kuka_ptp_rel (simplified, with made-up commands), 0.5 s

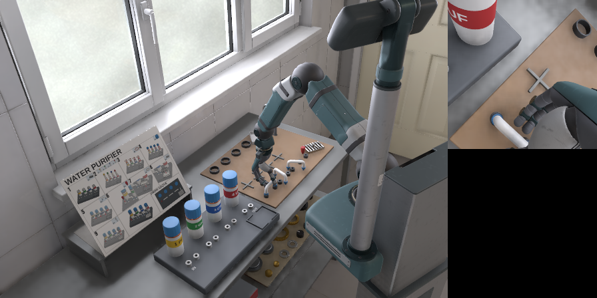R joints -5 51 98 31 -17, 521 45 59, -56 -22 -80, 74 30 -60, 32, tips 15 23 124, 21 70 126, 4 70 125. Torso joints 695. Base. Camera -571 822 1166, 72 -39 -57, -51 -86 -6

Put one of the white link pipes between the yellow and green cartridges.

GRIP(15.4)
SET_thumb({thumb_x 0.1, thumb_y 8.0, thumb_z 0.2})
SET_index({index_x 0.0, index_y -11.5, index_z 0.3})
SET_middle({middle_x 0.0, middle_y -7.6, middle_z 0.0})
